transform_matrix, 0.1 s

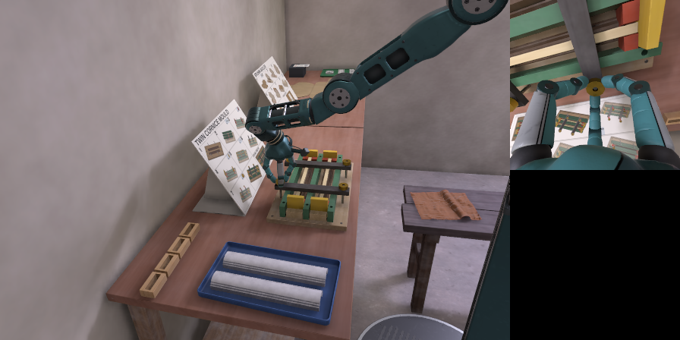R 550 57 88, 0 0 -100, 41 91 0, 24, tips 0 -20 151, 18 10 151, -18 10 152. Base. Camera -26 944 701, 54 -70 -47, -82 -57 -8
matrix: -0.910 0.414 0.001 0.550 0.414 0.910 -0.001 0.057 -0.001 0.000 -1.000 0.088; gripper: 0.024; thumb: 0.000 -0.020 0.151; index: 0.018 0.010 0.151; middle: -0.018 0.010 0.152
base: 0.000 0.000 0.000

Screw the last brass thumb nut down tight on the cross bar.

matrix: -0.958 0.285 0.001 0.549 0.285 0.958 0.000 0.057 -0.001 0.000 -1.000 0.088; gripper: 0.025; middle: -0.018 0.010 0.151
